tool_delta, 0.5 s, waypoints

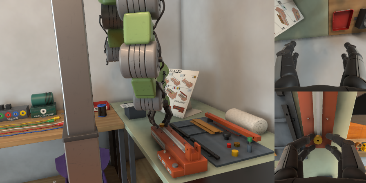R 89 401 1058, 0 100 0, -96 0 -28, 30, tips 18 -23 147, 18 23 146, -18 22 147, -18 -23 146. L -147 144 1643, -2 97 26, -99 2 -15, 126, tips 18 74 147, 18 -74 147, -18 -74 147, -18 74 147. Base. Camera 472, -1 22 98, 100 6 0

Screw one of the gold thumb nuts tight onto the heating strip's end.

R500508500500500449499t500501500i500500500m500500500r500500500 L500500500 B500500500
